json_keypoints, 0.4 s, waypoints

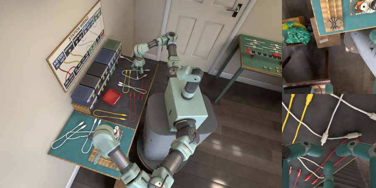R 264 -464 96, 0 0 -100, -99 13 0, 25, tips 0 -20 133, 18 10 133, -18 10 133. L 458 281 310, 0 0 -100, 0 -100 0, 142, tips 0 82 147, 71 -41 147, -71 -41 147. Base. Camera 359 513 1190, -8 -56 -83, -100 6 5
{"right": {"points": [264.8, -463.6, 216.2, 286.6, -466.6, 96.2, 242.2, -460.8, 96.3], "thumb": [0.0, -20.0, 132.8], "index": [18.0, 10.5, 132.9], "middle": [-17.9, 9.7, 132.5]}, "left": {"points": [458.0, 280.7, 430.4, 457.8, 199.6, 310.4, 457.7, 361.7, 310.3], "thumb": [0.0, 82.0, 146.6], "index": [71.1, -41.0, 146.5], "middle": [-71.1, -41.0, 146.5]}, "base": [0.0, 0.0, 0.000]}

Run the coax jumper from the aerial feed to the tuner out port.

{"right": {"points": [274.0, -469.0, 217.4, 290.4, -484.5, 97.4, 258.0, -454.1, 97.3], "thumb": [0.0, -20.5, 132.8], "index": [18.0, 10.3, 133.1], "middle": [-18.1, 9.7, 132.7]}, "left": {"points": [458.0, 280.7, 430.3, 457.9, 199.6, 310.4, 457.7, 361.7, 310.3]}, "base": [0.2, 0.0, 0.000]}
